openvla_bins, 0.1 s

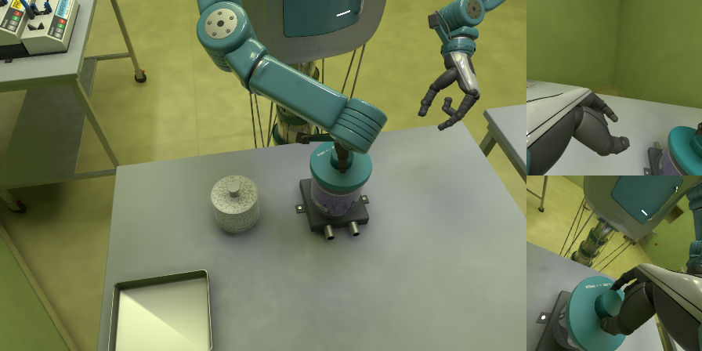R 168 -40 807, 2 61 79, 30 -76 57, 29, tips 9 17 124, 21 77 126, 6 45 63. L 358 -121 801, -55 77 32, -59 -64 50, 21, tips 15 -22 124, 15 -72 126, 6 -44 75. Base. Camera 810, -3 -60 -80

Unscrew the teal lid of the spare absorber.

128 129 128 129 151 158 102 130 129 128 126 129 127 128 128 130 128 128 128 128 128 128 56 128 128 128 128 128 128 128 128 128 128 128 128
